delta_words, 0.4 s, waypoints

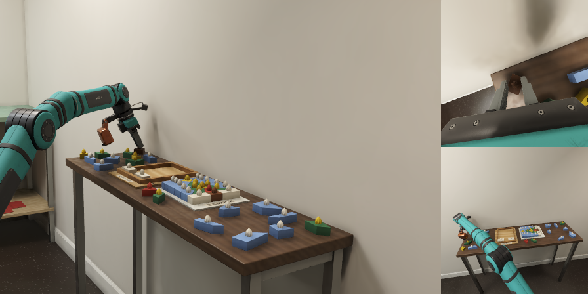R -325 396 2066, 38 91 19, 44 0 -90, 28. Camera 437, 0 19 98, 100 -3 0

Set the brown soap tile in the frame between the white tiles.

R left 1 down 3 tipaway 0
